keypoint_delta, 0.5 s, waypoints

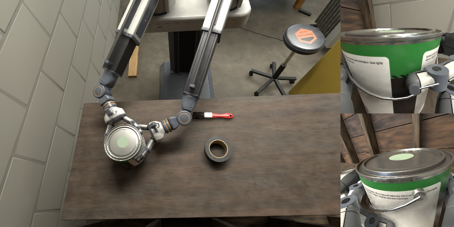R -223 773 249, 49 12 -86, -87 8 -49, 126, tips 0 -65 149, 12 88 139, -12 89 139. L -199 795 237, -91 13 -39, -39 7 92, 126, tips 0 70 147, 12 -84 141, -12 -82 143. Camera 885, -4 91 42, 100 5 0

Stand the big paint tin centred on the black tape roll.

R514490494501500508514498503t500524503i500463513m500462514 L484489509504500507487499512t500473505i500535511m500533510
